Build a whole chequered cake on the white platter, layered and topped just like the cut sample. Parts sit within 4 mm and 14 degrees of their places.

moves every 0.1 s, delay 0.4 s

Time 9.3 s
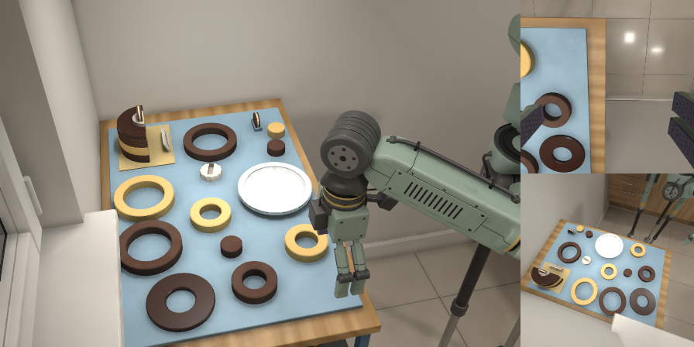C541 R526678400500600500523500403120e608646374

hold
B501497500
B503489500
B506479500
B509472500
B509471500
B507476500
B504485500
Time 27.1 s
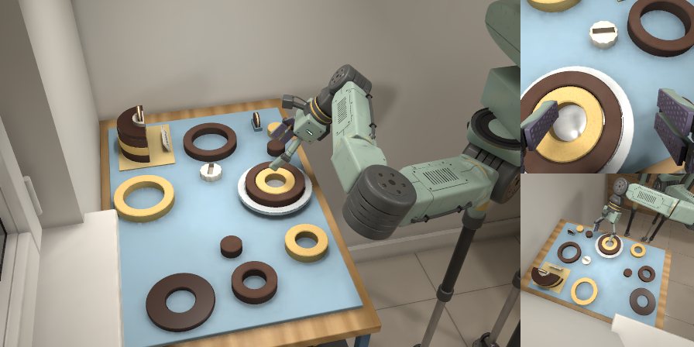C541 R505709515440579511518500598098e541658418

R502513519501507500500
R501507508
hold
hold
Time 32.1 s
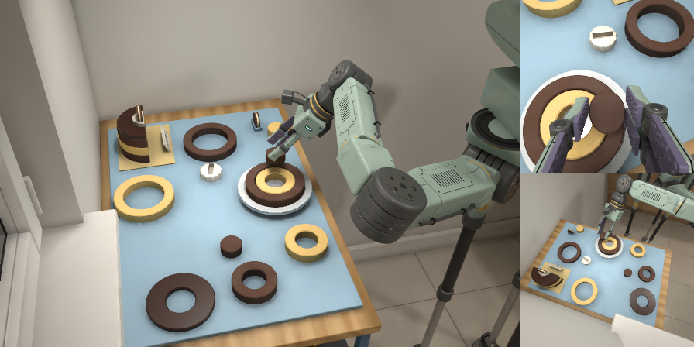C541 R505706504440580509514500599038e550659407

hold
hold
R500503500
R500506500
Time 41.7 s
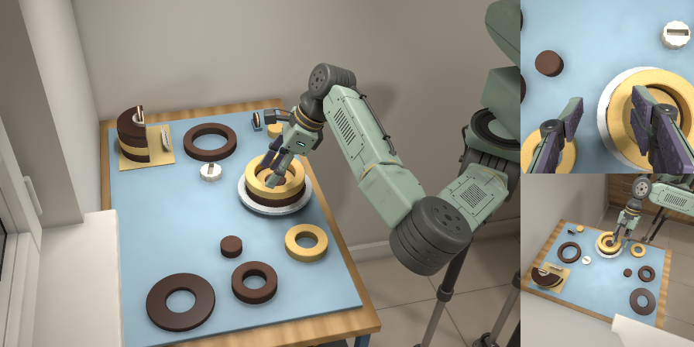C541 R501700475453588497496501600060e564661394

R491518449499491505500e534517482
R491519451499491505500e531519485
R492521455499492505500e528519488
R492520460500494504500
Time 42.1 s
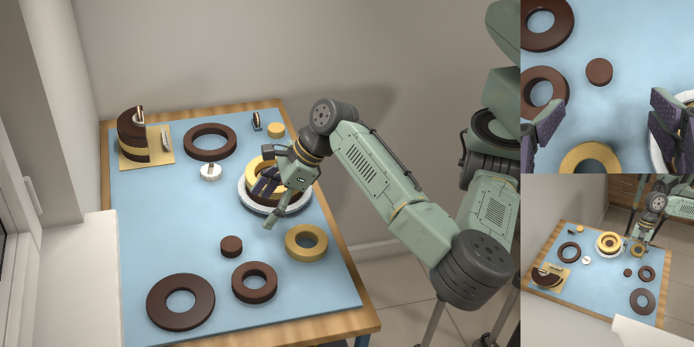C541 R497706452447584490482501598095e579669385

R495516472500496503500
R497511482499497502500
R499506492
R500502498500499500500
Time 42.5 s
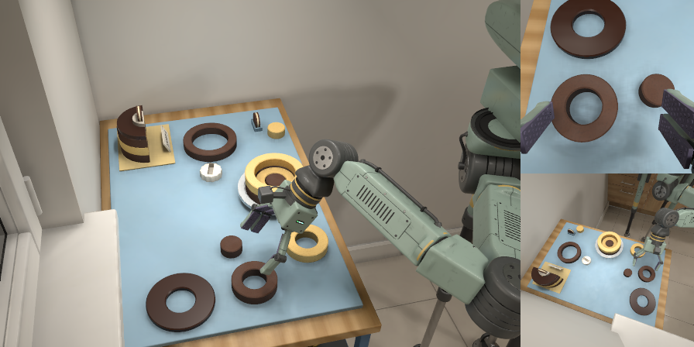C541 R493715433443581483472500596105e591677380

hold
hold
R500503500
R500507500
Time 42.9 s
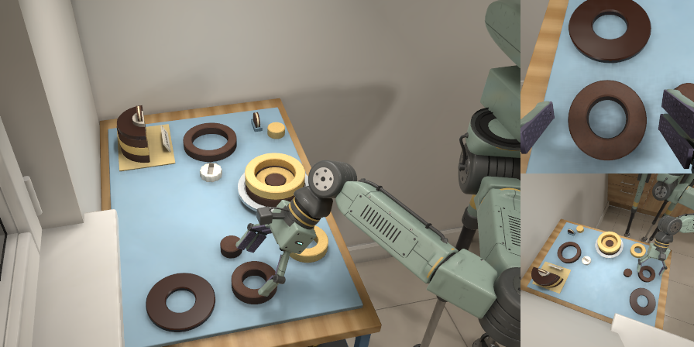C541 R493718428442580481469500595105e594679379

R500510500
R500510500
R500508500
R500506500
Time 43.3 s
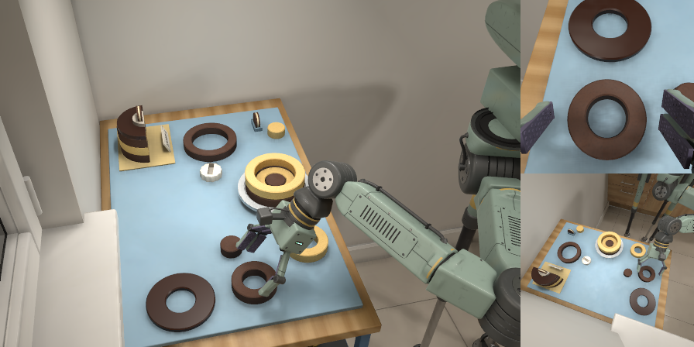C541 R493719428443580481469500595105e594680379

R500503500
hold
hold
R500500500500500500473
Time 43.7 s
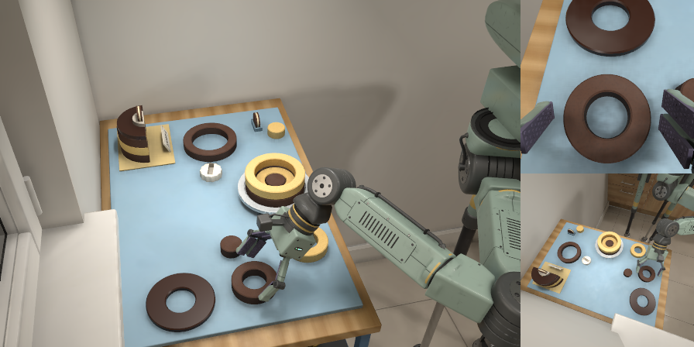C541 R493722428443580481469500595105e594682379

R500501500
hold
hold
hold
hold
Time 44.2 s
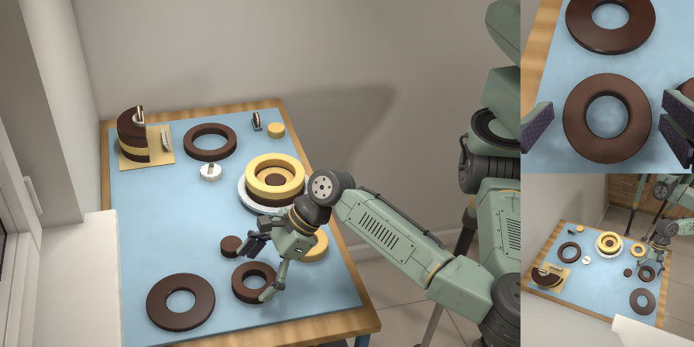C541 R493723428443580481469500595103e594682378

hold
hold
hold
hold
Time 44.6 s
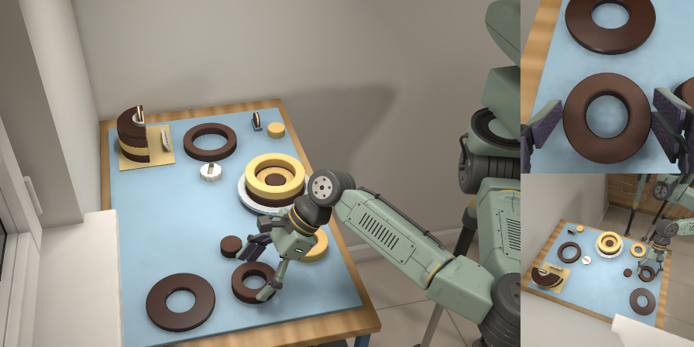C541 R493723428442580481469500595089e594682378

hold
hold
R500491503500501500496
R501480508500502500500
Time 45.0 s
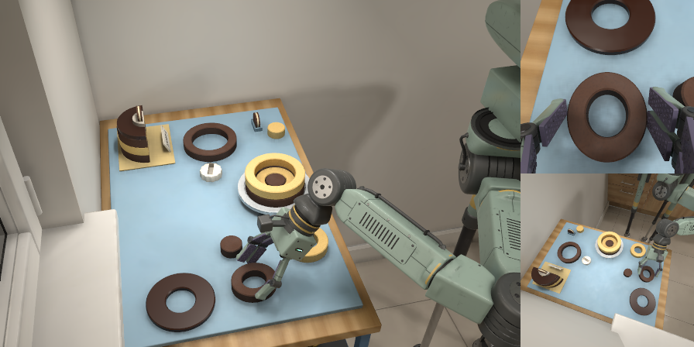C541 R493723428443580481469500595082e594682378

R503470521500504500500
R506466535500505500500
R507468546500506500500e475474510
R508474550499507500500
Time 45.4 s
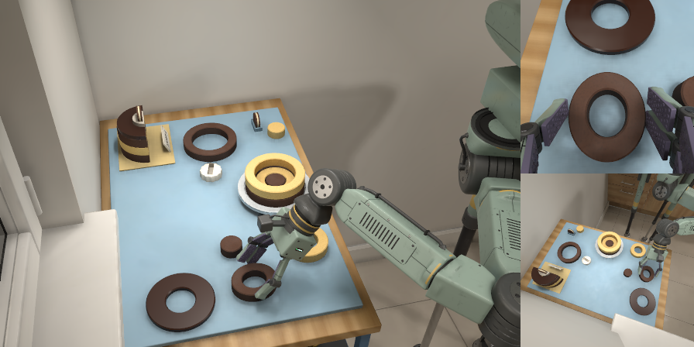C541 R493720429442580482470500595080e593680379

R509479552500508500500
R509482554500508500500
R509485555500507500500
R510487557500507500500e463480524
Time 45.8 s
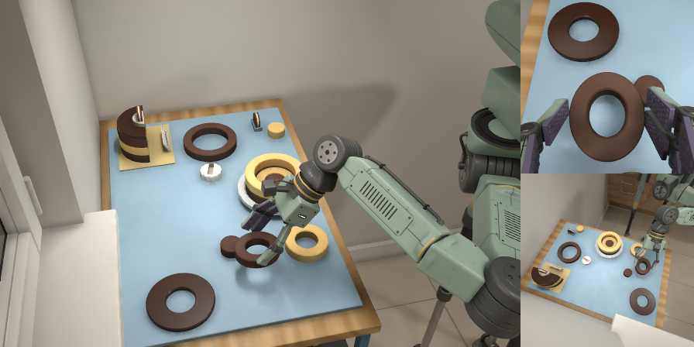C541 R495707444441580486477500597079e584670382

R510492557500508500500e464481527
R509496554500507500500e465483530
R509502553501507500500e466487531
R508508546501505500500
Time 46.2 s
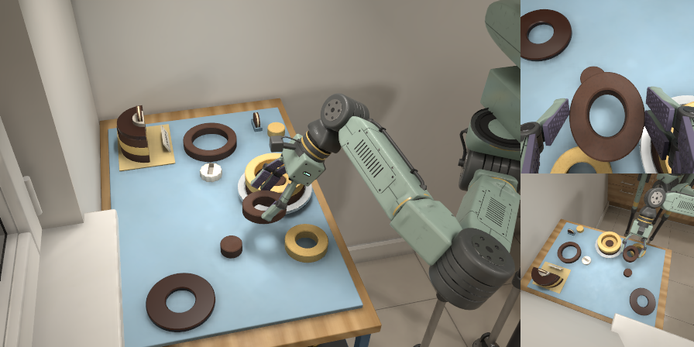C541 R499700467440580492488500599079e569663391

R506512533500504500500
R503512519500503500500
R501508507
hold
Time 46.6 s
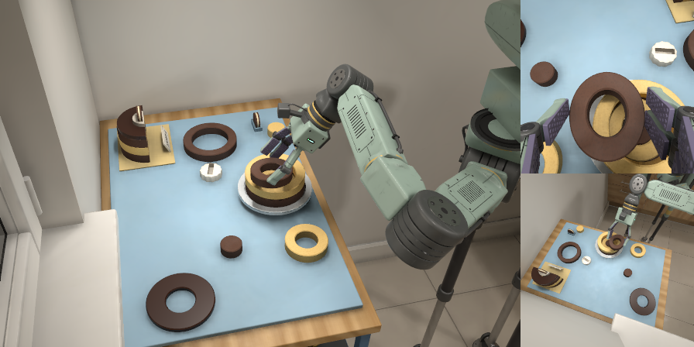C541 R503699490439580498498500600079e554657404

hold
hold
R501503500
R501506500
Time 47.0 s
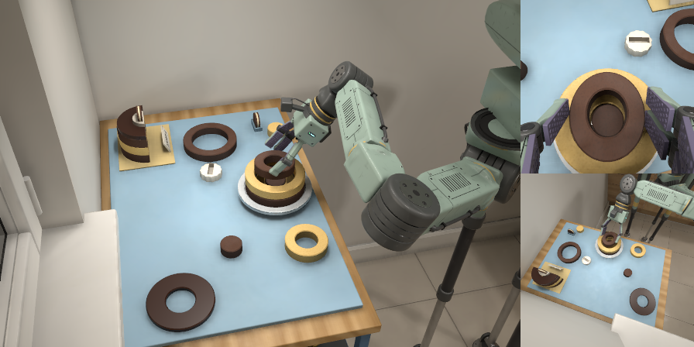C541 R504704497439580500501500600079e550657407

R501509500
R501509500
R500507500
R500505500500500500519
hold
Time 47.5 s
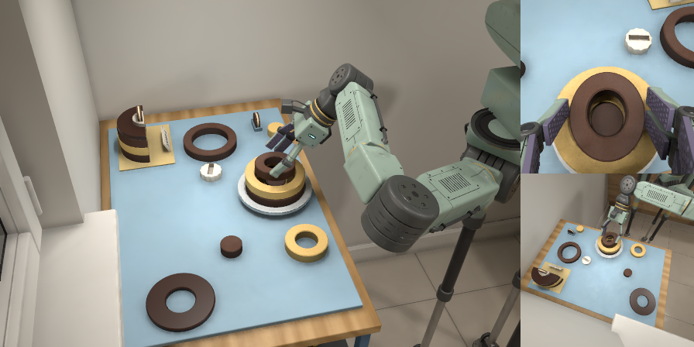C541 R504705497439580500501500600079e550658407

R500501500
hold
hold
hold
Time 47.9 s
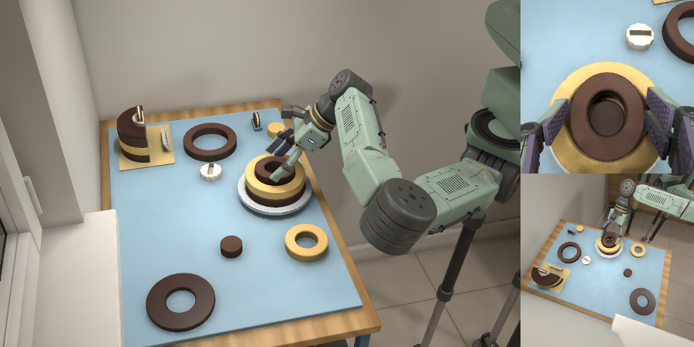C541 R504708497439580500501500600083e550659407

hold
hold
R500493505500501500500
R501486513500503500500
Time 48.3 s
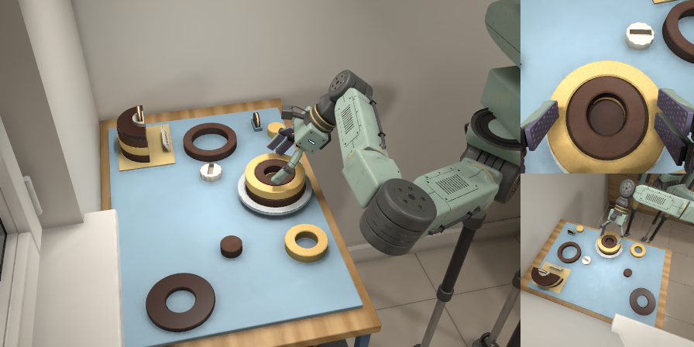C541 R504708497439580500501500600098e550659407

R502486529500506500500
R502491543500509500462e480490530
R502497553500510500500
R502502554500511500500
R503506553500512501500
R503509554501512501500
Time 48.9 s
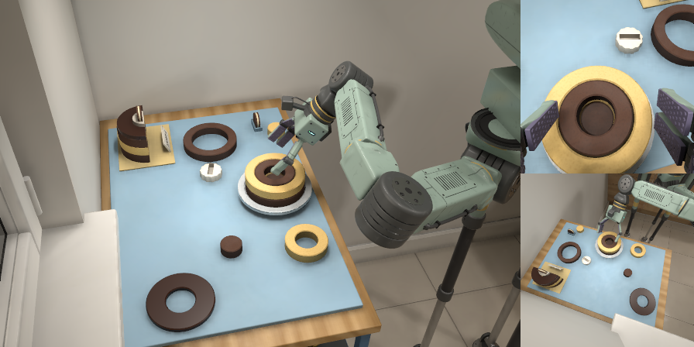C541 R504704505440580504507500600098e544656415

R503512552501511501500e482505537
R502515551501511500500e484506537
R502518546501511500500
R502520540501509501500
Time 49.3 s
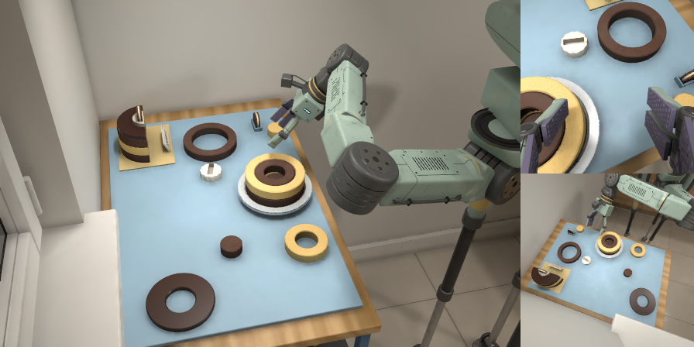C541 R505705528440579513523501597072e534656432

R502517527500506501500
R501512517500504500500
R500507507
R500503502
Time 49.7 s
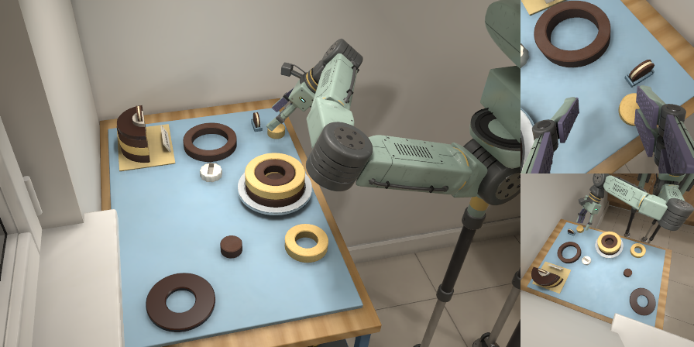C541 R506711548443579523537500593060e528659447

hold
hold
R500503500
R500507500
